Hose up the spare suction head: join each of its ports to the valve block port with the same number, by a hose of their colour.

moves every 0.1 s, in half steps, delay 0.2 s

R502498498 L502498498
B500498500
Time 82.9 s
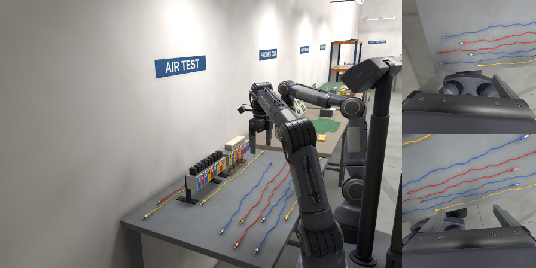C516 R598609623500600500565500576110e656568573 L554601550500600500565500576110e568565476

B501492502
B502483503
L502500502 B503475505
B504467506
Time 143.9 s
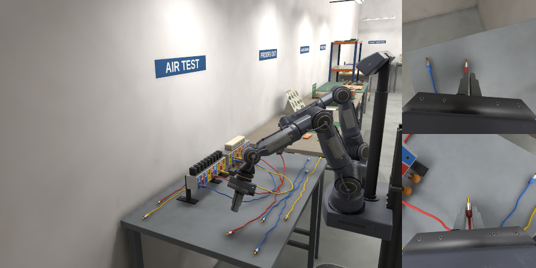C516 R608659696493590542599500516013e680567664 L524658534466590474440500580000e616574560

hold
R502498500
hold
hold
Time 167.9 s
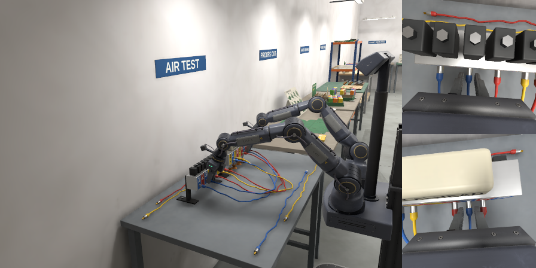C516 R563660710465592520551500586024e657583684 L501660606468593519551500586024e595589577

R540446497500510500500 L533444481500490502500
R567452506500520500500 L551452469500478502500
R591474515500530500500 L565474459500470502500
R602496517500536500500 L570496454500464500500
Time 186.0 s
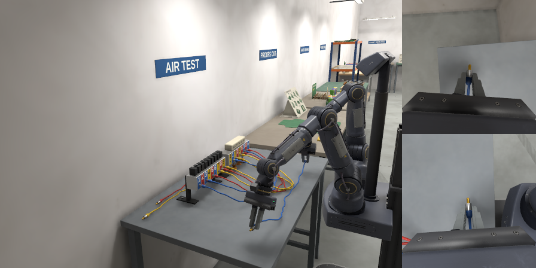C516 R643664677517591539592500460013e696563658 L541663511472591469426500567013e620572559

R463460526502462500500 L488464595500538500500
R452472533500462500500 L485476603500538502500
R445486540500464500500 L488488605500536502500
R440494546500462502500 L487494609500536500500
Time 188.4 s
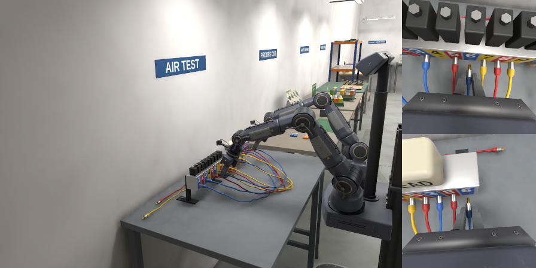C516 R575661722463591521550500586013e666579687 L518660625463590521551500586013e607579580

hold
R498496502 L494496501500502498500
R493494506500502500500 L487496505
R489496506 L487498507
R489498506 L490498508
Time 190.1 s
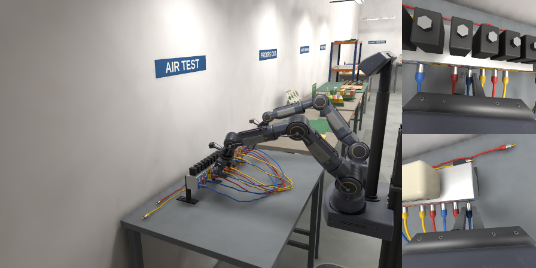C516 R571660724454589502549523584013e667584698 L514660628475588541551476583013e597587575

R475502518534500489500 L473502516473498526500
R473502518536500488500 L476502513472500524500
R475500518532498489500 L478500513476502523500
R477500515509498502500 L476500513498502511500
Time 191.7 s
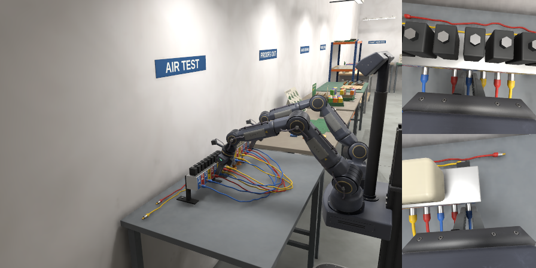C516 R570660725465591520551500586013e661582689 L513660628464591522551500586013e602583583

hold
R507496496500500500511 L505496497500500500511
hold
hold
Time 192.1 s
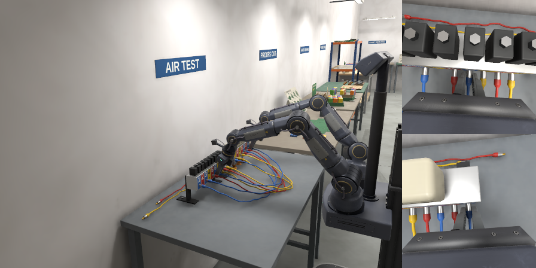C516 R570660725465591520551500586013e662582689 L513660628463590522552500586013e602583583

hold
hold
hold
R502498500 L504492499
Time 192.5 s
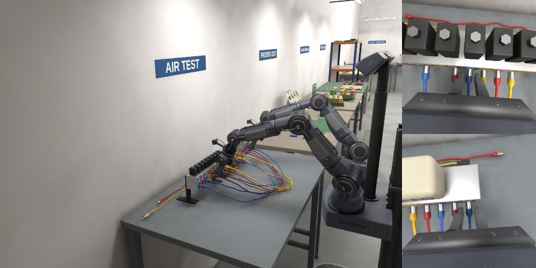C516 R571660724465591520550500586024e662582688 L513660628463590522552500586024e603582583

R504490499 L509468496
R505484497 L515446493502496498500
R505478497 L521440491504488491500
R507474496 L525448495509482484500
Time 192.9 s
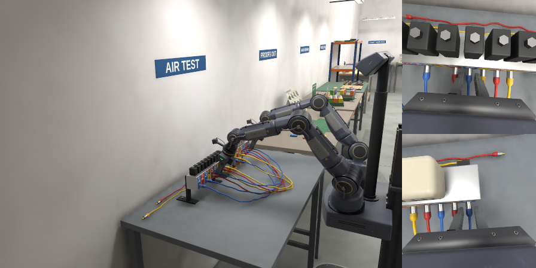C516 R571659724465592520551500586024e663582688 L514657627463590522552500586024e604582582

R510470498 L526470497512476481500
R512466497 L524482497512472479500
R516466497500502500500 L524488497511472477500
R522470499 L524490497513472477500
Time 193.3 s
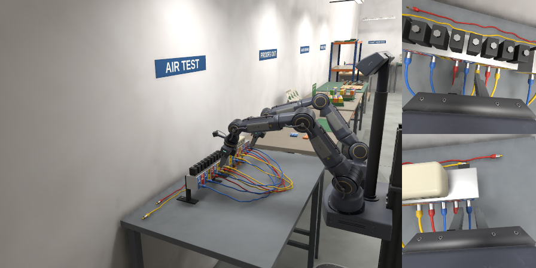C516 R572654724465591520551500586024e665580688 L518647626470592523540490591024e607579580

R531472502500504500500 L524490497513470477500
R536476505500504500500 L524488499513470477500
R540480506500504500500 L524486499513472477500
R541482508500506500500 L524488499513472477500
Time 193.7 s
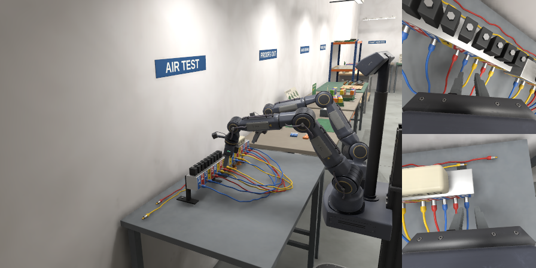C516 R576648724465591521552500585024e669577687 L523645626480594527516476596024e607579580

R542482507500506500500 L524488499513472477500
R542482507500506500500 L524488499513472477500
R542482507500506500500 L524486499512472479500
R542482507500506500500 L522486499511470477500
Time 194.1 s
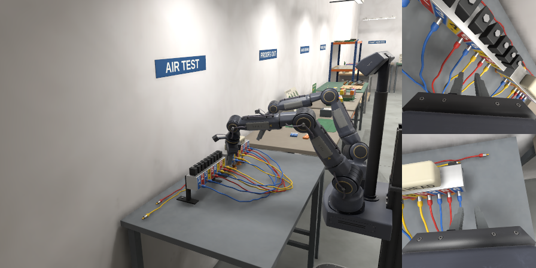C516 R585644726466591522555500583024e677573686 L528643626491594533491466594024e607579578

R542482507502506500500 L522486499513470477500
R542484505502506500500 L522488497513472477500
R542484505500504500500 L524486497514472479500
R542482507500506500500 L522486499514472479500
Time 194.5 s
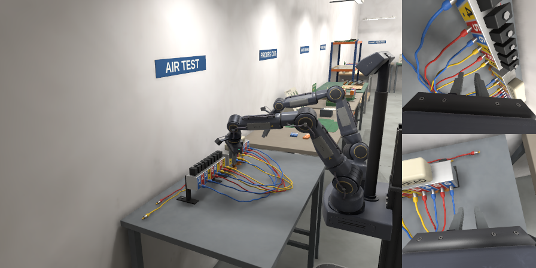C516 R593640727467591524559500581024e685570686 L532640626498591541465461585024e607578576

R542482507500506500500 L522486499513472477500
R542482505500506500500 L522488499513472477500
R542484507500506500500 L520484500513472477500
R542482507500506502500 L521484502511472477500
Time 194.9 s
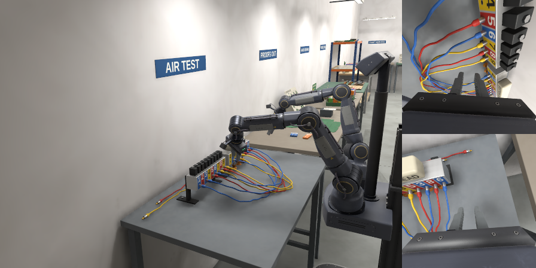C516 R602637729468591526562500578024e693568685 L537638626504586550441461571024e609577573

R541482508 L521486502511472477500
R540482506500504500500 L522486499514472479500
R542484505500506500500 L522486497514470479500
R542484505500506500500 L520484498513472477500
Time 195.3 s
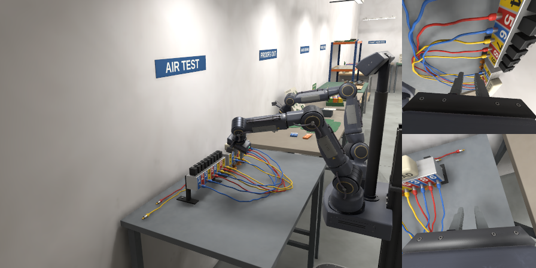C516 R610633730468591527565500576024e701567685 L541635626506580559422467553024e612575570

R541484508500506500500 L520484500513472477500
R538484506500506500500 L518486498513472477500
R534486505500504500500 L518486498512472479500
R529488504500504500500 L518486498512472479500
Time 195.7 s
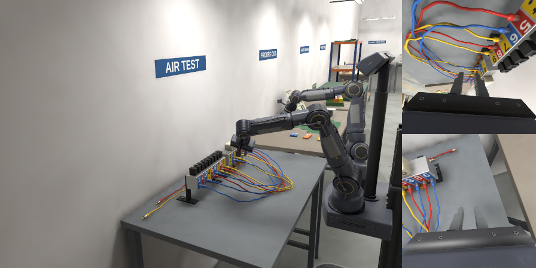C516 R619630732469591528568500573024e709567685 L545632626506573568408478531024e616573566

R528490504 L520484500514472479500
R521490502500502500500 L516486501512476479500
R517492503 L512490499509480484500
R511494502502502500500 L510494498506488491500
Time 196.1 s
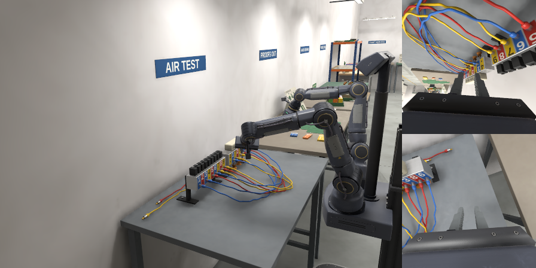C516 R625627733470591529570500571024e715567684 L549629626502565576401492509024e621571562

L505496497501494496500
hold
L502498500500500500500
L502498500
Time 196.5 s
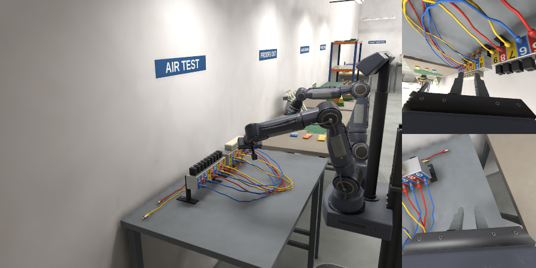C516 R628626734470591530571500570024e717567684 L550628625499562579400500499024e624570560

R504502499 L502502500
R504514499e498514498 L502514500e500512508
R502530500e498532498 L502530500e499530506
R500542498e498542500 L502540500e498542502
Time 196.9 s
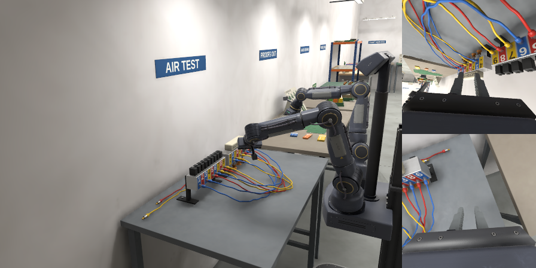C516 R628627734470591530571500570024e717567684 L550628625499562579400500499024e624570560

R502544500e498544500 L502544498e498544500
R504536499e500542500 L502536500e500542500
R502522498e500528500 L502522500e500528500
hold
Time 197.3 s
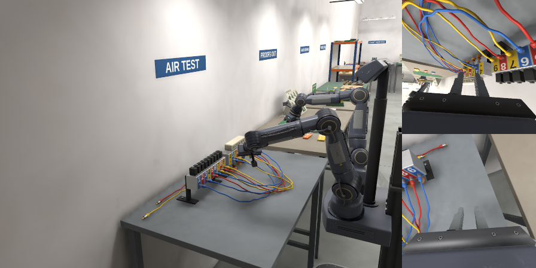C516 R628636734470591530571500570024e716575684 L550637625499562579400500499024e624578561

R502498500
L502498500
hold
hold
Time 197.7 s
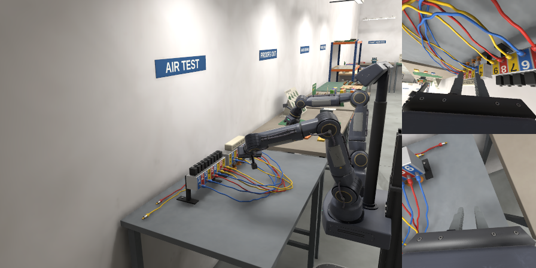C516 R628638734470591530571500570024e717578684 L550639625499562579400500499024e624581561

B500502500
B501508500
B503517500
B505526500
R499498494500500500500 B507535501
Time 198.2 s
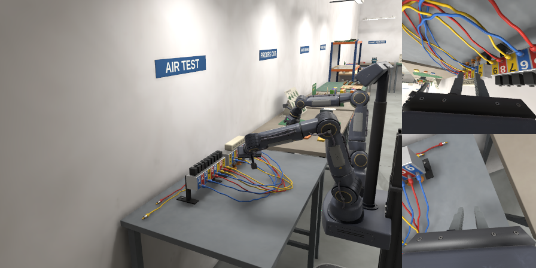C516 R627638732470591530571500570024e716578683 L549639624499562579400500499024e623581560

B508542501
B509549500
B510556500
B511560501
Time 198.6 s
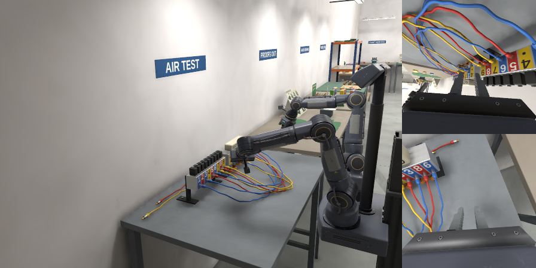C516 R616638720470591530571500570024e706578673 L538639612499562579400500498024e614581549

B512564501
B512567501
B512569500
B512568501
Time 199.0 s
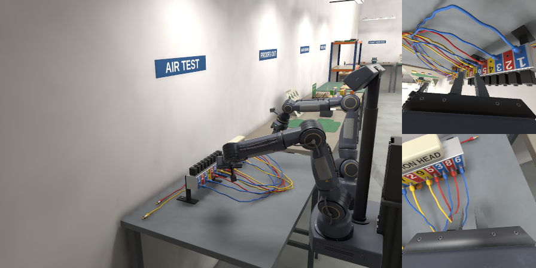C516 R598638699470591530571500571024e689578653 L521639591499562579400500498024e597581529

B513567501
B513567501
B512563500
B510558500
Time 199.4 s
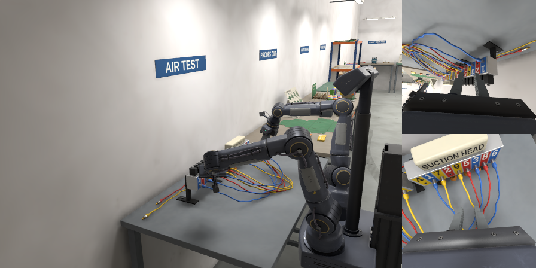C516 R578638676470591530571500571024e670578630 L501639567499562579400500498024e578581506

B509554500
B509547501
B508540501
B506531500
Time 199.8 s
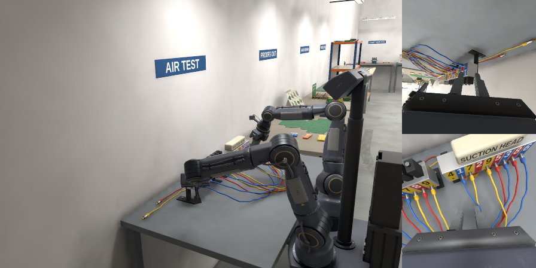C516 R562638656470591530571500571024e653578610 L485639548499562579400500498024e561581486

B504524500
B502514500
B501506500
hold
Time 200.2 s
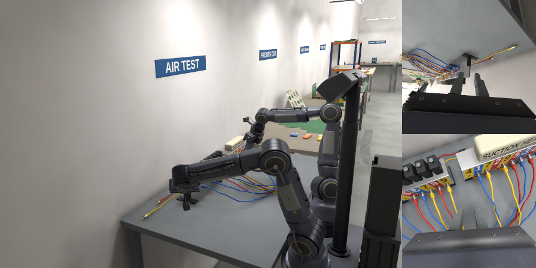C516 R553638647470591530571500571024e643578599 L476639538498562579400500498024e551581475

hold
hold
hold
hold
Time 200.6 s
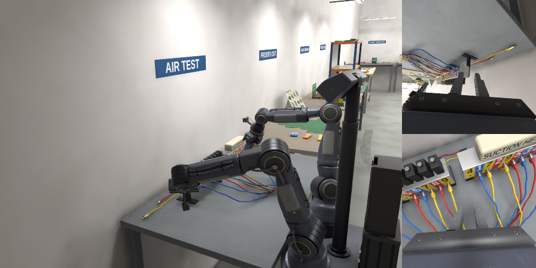C516 R553638647470591530571500571024e642578598 L476639538498562579400500498024e550581474

hold
L486510511502500500508
L466524524
L448538536502500502500
L436546544504500501500
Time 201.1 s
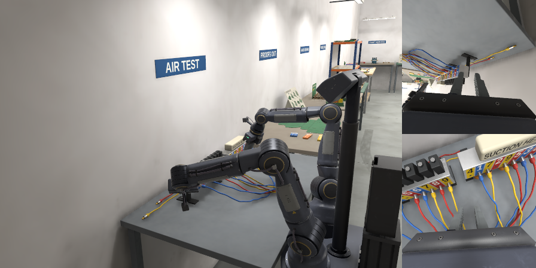C516 R553638646470591530571500571024e642578598 L475640539498561579400500498024e549582475

L429550550506500501500
L425552551506500501500
L427552548
L425552551506500501500
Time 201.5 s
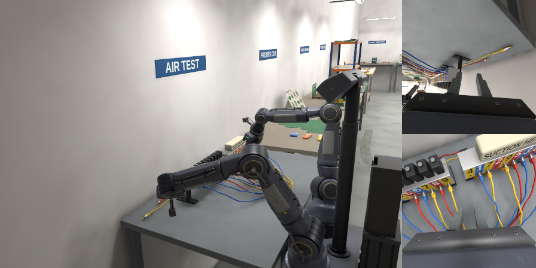C516 R553638646470591530571500571024e642578598 L461650548499559581400500498032e534589484

L423552551
L425552551506498501500
L427550550506498501500
L430546548
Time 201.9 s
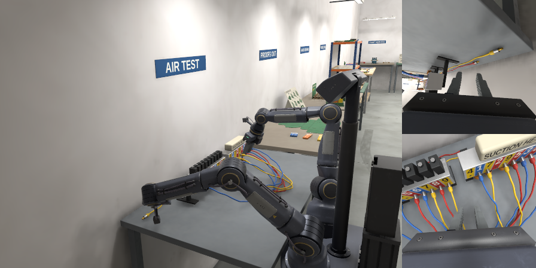C516 R553638646470591530571500571024e642578598 L445661559500556583400501499032e518604493

L446536536504498501500
L465524526
L480510512
L495502505500500502500
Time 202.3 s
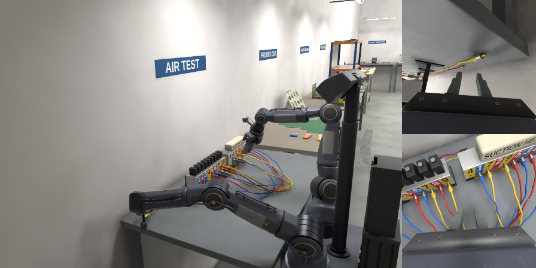C516 R553638646470591530571500571024e642578598 L430672569499554584400501499032e506626501

hold
hold
L503514495
L505530495
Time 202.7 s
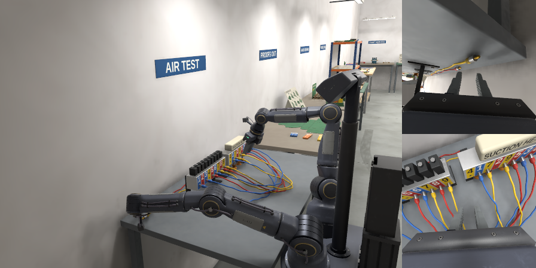C516 R553638646470591530571500571024e642578598 L427673570499553585400500498032e504632502

L503532497
L502526500
L502518500
L504514499
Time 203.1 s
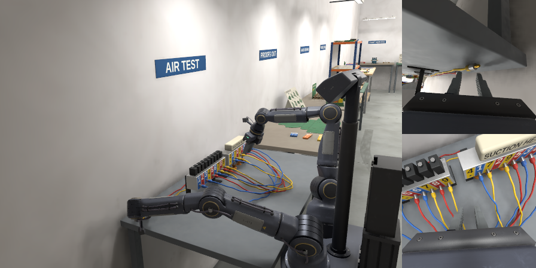C516 R553638646470591530571500571024e642578598 L428679570499553585400500498032e504633502

L504506499
hold
hold
L507498496500502500468
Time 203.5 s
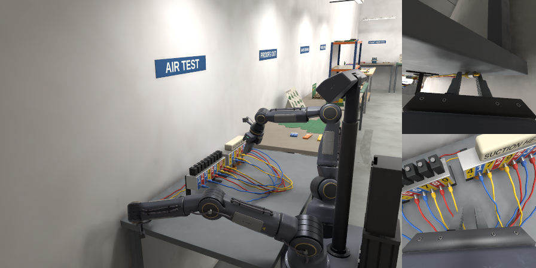C516 R553638646470591530571500571024e642578598 L428682570499553585400500498032e503634502

L513498493
L514498491
L515498493
L511500494
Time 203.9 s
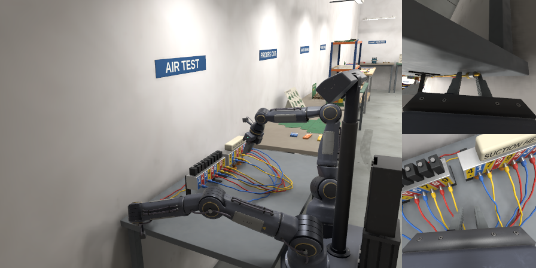C516 R553638646470591530571500571024e642578598 L429682569499553585400500499025e504632501

L509500494500500500500
hold
L507498494
L514480491500498500500
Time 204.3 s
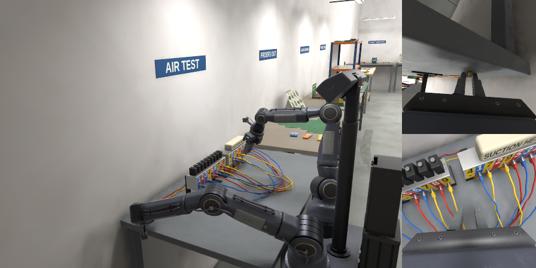C516 R553638646470591530571500571024e642578598 L431682568499553585400500499013e505629500

L525464484500494500500
L544464474500488500500e541414481
L559480463500482500500e553404472
L572490454500476500500
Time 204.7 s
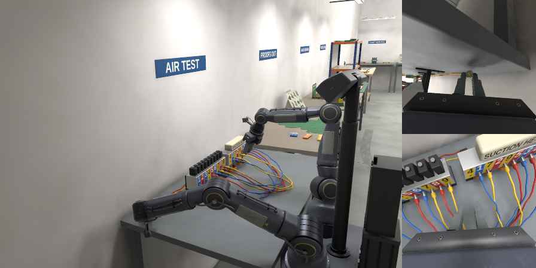C516 R553638646470591530571500571024e642578598 L435677566496553585400500496013e507622498

L581496448500474500500
L588498444500470500500
L592500441500470498500
L590504444500472498500
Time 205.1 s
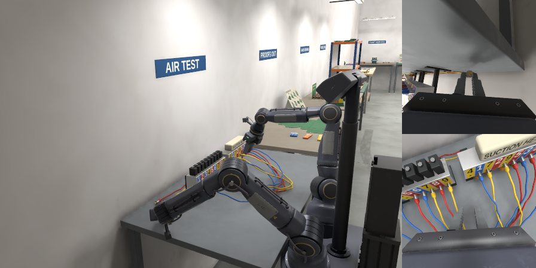C516 R553638646470591530571500571024e642578598 L450675556480552583403499477013e520601489

L586512445500472498500
L568522457500480498500
L545532472500488498500
L522528487
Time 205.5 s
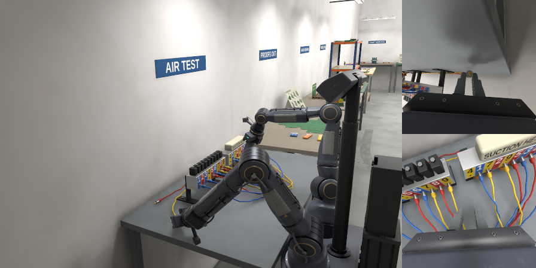C516 R553638646470591530571500571024e642578598 L468677544463552577410500456013e536589477

L509514496
L504502499500500500500
hold
hold
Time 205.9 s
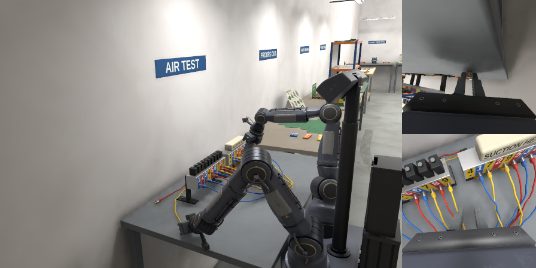C516 R553638646470591530571500571024e642578598 L473682541461553575411500454013e537588474

L502498500500500500511
hold
hold
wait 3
L502488500498500500500
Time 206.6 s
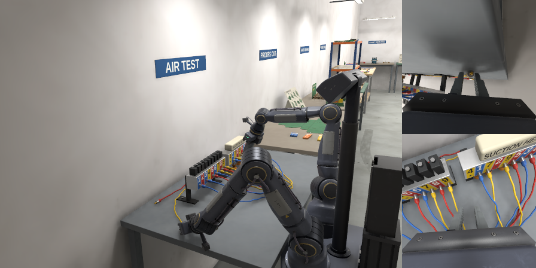C516 R553638646470591530571500571024e642578598 L473682541461553575411500454024e537588474

L502466500
L502460500491500496500
L502474500479500488500
L502490500470500484500
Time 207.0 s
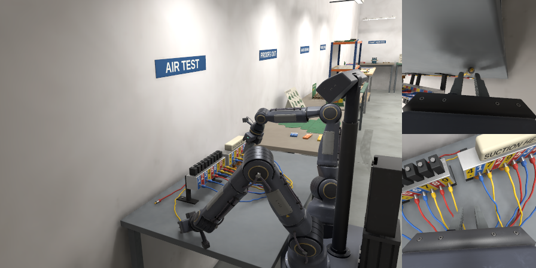C516 R553638646470591530571500571024e642578598 L473679541461553575411500453024e539587474

L500498500468500482500
L502502498468500482500
L503504497466500483500
L503504495466498483500
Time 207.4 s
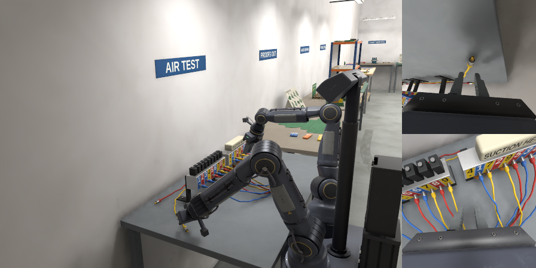C516 R553638646470591530571500571024e642578598 L473675542467570563411500454024e545583478

L503502495466498483500
L503502495466500483500
L503502495466500483500
L503500495468500482500
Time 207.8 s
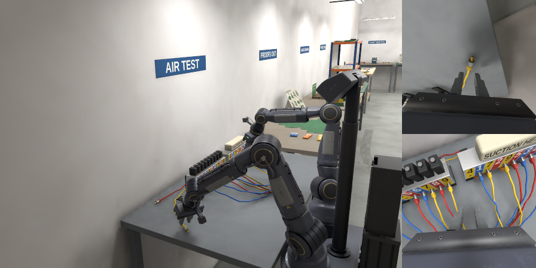C516 R553638646470591530571500571024e642578598 L473676541477587544411500454024e547582491

L503498495468500484500
L503498495468500484500
L503498495466498483500
L503498495466498483500
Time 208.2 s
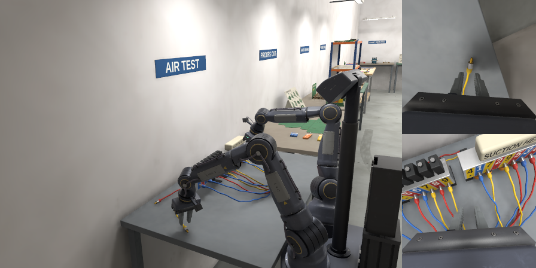C516 R553638646470591530571500571024e642578598 L473676540489597520411500454024e546585504

L503498495468500482500
L503496495468500482500
L503496495468500482500
L505494495468502484500
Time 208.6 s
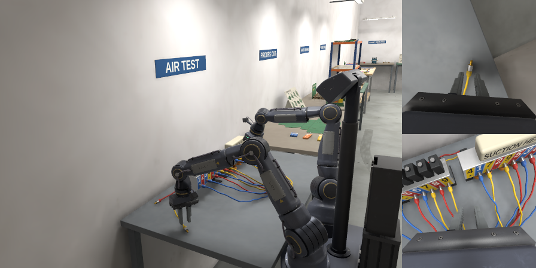C516 R553638646470591530571500571024e642578598 L474676540502600496412500453024e542591517

L503494495470500484500
L503494495474500485500
L503496495479500488500
L503498497487500495500
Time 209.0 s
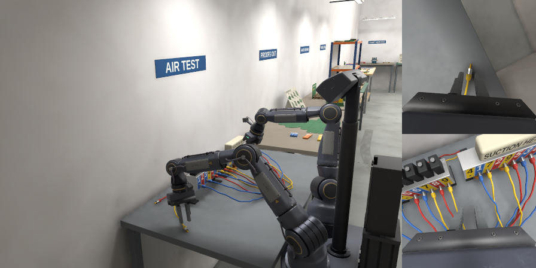C516 R553638646470591530571500571024e642578598 L474675539514595472412500453024e537601527

L502498498496500499500
hold
hold
hold
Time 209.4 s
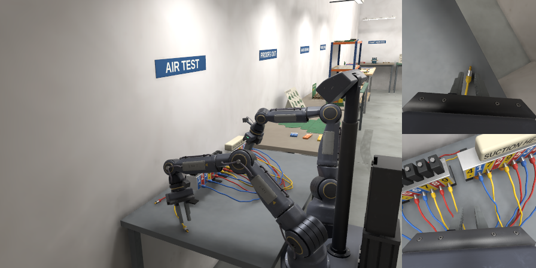C516 R553638646470591530571500571024e642578598 L474674539519591463412500453024e534606531

hold
hold
L500500498
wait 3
L502514498500508500500
L500530498500514500500
L500534500500512500500
